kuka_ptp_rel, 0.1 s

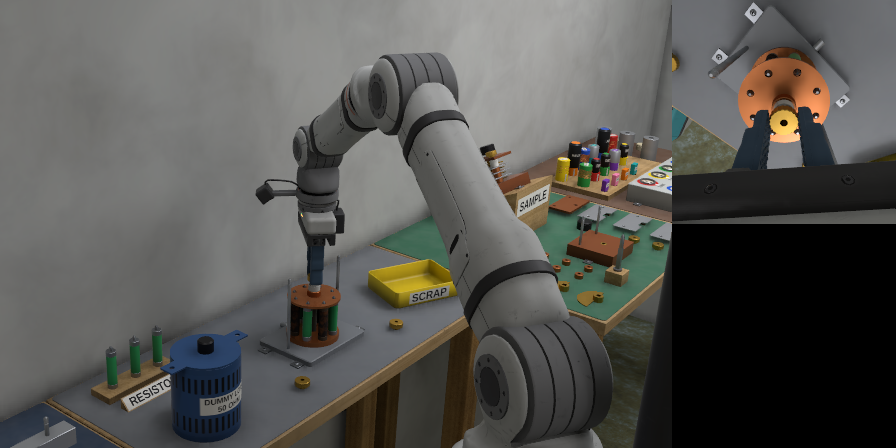R joints 43 53 70 0 57 -79, 553 -460 928, 0 0 -100, 59 -81 0, 24. Torso joints 541. Camera -109 852 1603, 40 -84 -37, -90 -44 4

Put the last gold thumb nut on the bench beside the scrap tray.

PTP_REL {A1 0.01, A2 0.15, A3 -0.22, A4 -0.01, A5 0.10, A6 -12.74}
GRIP(13.7)
